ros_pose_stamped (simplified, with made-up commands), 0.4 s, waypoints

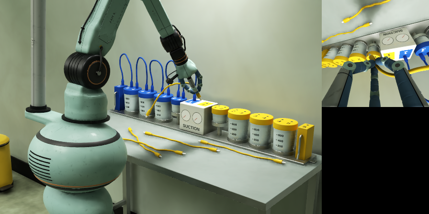R 515 -74 232, 48 -15 -86, 66 71 25, 4, tips 0 -9 142, 11 2 146, -10 3 146. Base. Camera -983 -1177 676, 73 63 -27, 66 -75 0
pose: {position: {x: 0.5151, y: -0.0737, z: 0.2316}, orientation: {x: 0.380, y: 0.887, z: 0.028, w: 0.259}}
gripper: {position: 0.0038}
thumb: {thumb_x: 0.0000, thumb_y: -0.0085, thumb_z: 0.1420}
index: {index_x: 0.0109, index_y: 0.0020, index_z: 0.1458}
middle: {middle_x: -0.0098, middle_y: 0.0027, middle_z: 0.1455}
base: {forward: 0.0000, left: 0.0000, turn_left: 0.000}

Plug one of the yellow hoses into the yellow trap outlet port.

pose: {position: {x: 0.5148, y: -0.0735, z: 0.2313}, orientation: {x: 0.381, y: 0.887, z: 0.028, w: 0.259}}
gripper: {position: 0.0189}
thumb: {thumb_x: 0.0000, thumb_y: 0.0065, thumb_z: 0.1324}
index: {index_x: -0.0199, index_y: -0.0114, index_z: 0.1212}
middle: {middle_x: 0.0201, middle_y: -0.0110, middle_z: 0.1210}
base: {forward: 0.0001, left: 0.0000, turn_left: 0.000}
